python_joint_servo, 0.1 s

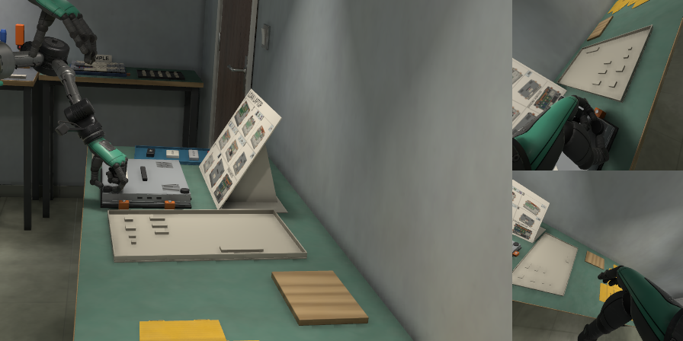R joints 7 136 40 108 121 -73 43, 438 -195 443, 0 0 -100, 100 0 0, 96, tips 15 -12 123, 21 106 124, 4 106 125, -13 107 122, -28 104 102. L joints 107 69 -117 131 46 -51 61, 447 171 40, -1 0 -100, -95 31 1, 16, tips 17 -25 107, 18 -68 108, 7 -44 74, -10 -40 66, -21 -39 60. Torso joints 214. Base. Camera 906 -1664 658, -4 96 -27, 99 6 8
right.servo_j([0.127, 2.375, 0.705, 1.879, 2.114, -1.275, 0.754])
right.gripper.move(0.096)
right.move_thumb(0.015, -0.012, 0.123)
right.move_index(0.021, 0.106, 0.124)
right.move_middle(0.004, 0.106, 0.125)
right.move_ring(-0.013, 0.107, 0.122)
right.move_little(-0.028, 0.104, 0.102)
left.servo_j([1.864, 1.199, -2.034, 2.288, 0.802, -0.891, 1.068])
left.gripper.move(0.016)
left.move_thumb(0.017, -0.025, 0.107)
left.move_index(0.018, -0.068, 0.108)
left.move_middle(0.007, -0.044, 0.074)
left.move_ring(-0.010, -0.040, 0.066)
left.move_little(-0.021, -0.039, 0.060)
torso.move(0.214)
base.move(0.000, 0.000, 0.000)

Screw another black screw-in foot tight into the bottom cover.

right.servo_j([0.130, 2.375, 0.707, 1.874, 2.117, -1.279, 0.751])
left.servo_j([1.837, 1.055, -1.999, 2.314, 0.708, -1.259, 1.624])
left.move_middle(0.007, -0.044, 0.073)
torso.move(0.213)
